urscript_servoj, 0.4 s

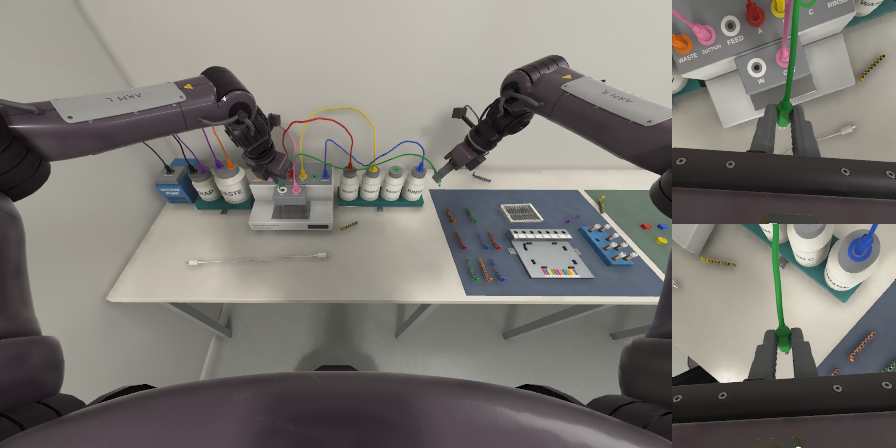R joints 105 42 -112 60 -69 31 72, 644 -302 243, 16 33 -93, 66 -73 -15, 14. L joints 108 34 -111 84 -65 4 118, 631 162 237, 32 -9 -94, -40 -91 -5, 14. Torso joints 822. Base. Head 0 52. Camera 134 -1 673, 61 0 -79, 0 -100 0
servoj([1.8348, 0.7369, -1.9495, 1.0423, -1.2067, 0.5385, 1.2574]) # right
rq_move(222) # right
servoj([1.8816, 0.5903, -1.9288, 1.4725, -1.1296, 0.0688, 2.0531]) # left
rq_move(222) # left
set_torso([0.822])
set_base([0.000, 0.000, 0.0000])
set_head([0.0000, 0.9073])

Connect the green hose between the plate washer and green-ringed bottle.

servoj([1.7461, 0.8366, -1.8073, 1.1898, -1.0141, 0.3335, 1.5074]) # right
rq_move(238) # right
servoj([1.8067, 0.4726, -1.8991, 1.4303, -1.0680, -0.1660, 2.3558]) # left
rq_move(236) # left
set_base([0.000, 0.000, 0.0002])
